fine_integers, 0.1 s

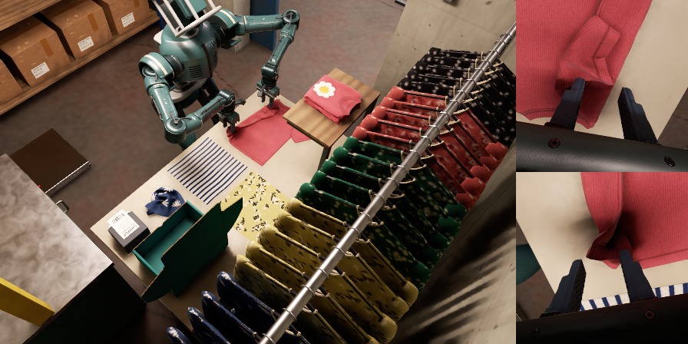R 326 -66 52, 1 1 -100, 100 -1 1, 40. L 364 178 63, 0 0 -100, -100 0 0, 40. Base. Camera 1178 -892 1501, -33 42 -84, 76 65 3
32634,-6626,5178,22294,22071,186,3970,36448,17837,6268,22179,-22247,31,3962,0,0,0

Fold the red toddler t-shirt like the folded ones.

32623,-6626,5178,22249,22028,283,2970,36451,17828,6282,22319,-22194,128,2962,-14,-21,0
